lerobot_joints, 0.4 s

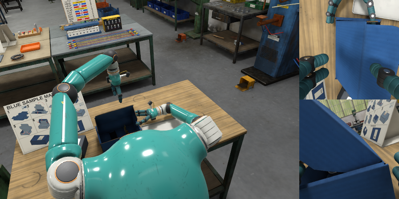R joints 44 35 -31 54 141 -78 3, 516 -114 905, 1 100 0, 97 -1 -26, 126, tips 0 -73 145, 12 72 147, -12 72 147. L joints 116 22 -82 55 110 -94 56, 515 -43 1100, 0 0 -100, -100 1 0, 59, tips 0 39 145, 12 -37 146, -12 -37 147. Torso joints 486. Base. Camera -409 107 1739, 76 -27 -59, -38 -92 -7
{"right_j1.pos": 43.5, "right_j2.pos": 35.4, "right_j3.pos": -30.8, "right_j4.pos": 54.3, "right_j5.pos": 141.2, "right_j6.pos": -77.8, "right_j7.pos": 3.3, "right_grip.pos": 100, "right_thumb_x.pos": 0.0, "right_thumb_y.pos": -73.1, "right_thumb_z.pos": 145.4, "right_index_x.pos": 11.5, "right_index_y.pos": 72.2, "right_index_z.pos": 146.5, "right_middle_x.pos": -11.5, "right_middle_y.pos": 72.1, "right_middle_z.pos": 146.5, "left_j1.pos": 115.5, "left_j2.pos": 22.0, "left_j3.pos": -82.4, "left_j4.pos": 54.7, "left_j5.pos": 110.2, "left_j6.pos": -93.7, "left_j7.pos": 56.4, "left_grip.pos": 47, "left_thumb_x.pos": 0.0, "left_thumb_y.pos": 38.8, "left_thumb_z.pos": 145.3, "left_index_x.pos": 11.5, "left_index_y.pos": -37.3, "left_index_z.pos": 146.3, "left_middle_x.pos": -11.5, "left_middle_y.pos": -37.5, "left_middle_z.pos": 146.6, "t1.pos": 485.7, "forward.pos": 0.0, "left.pos": 0.0, "turn_left.pos": 0.0}

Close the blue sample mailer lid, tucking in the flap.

{"right_j1.pos": 43.3, "right_j2.pos": 35.4, "right_j3.pos": -30.6, "right_j4.pos": 54.9, "right_j5.pos": 141.0, "right_j6.pos": -77.5, "right_j7.pos": 3.5, "right_grip.pos": 100, "right_thumb_x.pos": 0.0, "right_thumb_y.pos": -73.3, "right_thumb_z.pos": 145.3, "right_index_x.pos": 11.5, "right_index_y.pos": 71.3, "right_index_z.pos": 146.2, "right_middle_x.pos": -11.5, "right_middle_y.pos": 71.7, "right_middle_z.pos": 146.4, "left_j1.pos": 115.6, "left_j2.pos": 22.0, "left_j3.pos": -82.4, "left_j4.pos": 54.8, "left_j5.pos": 110.2, "left_j6.pos": -93.7, "left_j7.pos": 56.4, "left_grip.pos": 47, "left_thumb_x.pos": 0.0, "left_thumb_y.pos": 39.1, "left_thumb_z.pos": 145.3, "left_index_x.pos": 11.5, "left_index_y.pos": -37.6, "left_index_z.pos": 146.3, "left_middle_x.pos": -11.5, "left_middle_y.pos": -37.8, "left_middle_z.pos": 146.6, "t1.pos": 485.5, "forward.pos": -0.1, "left.pos": 0.0, "turn_left.pos": 0.0}
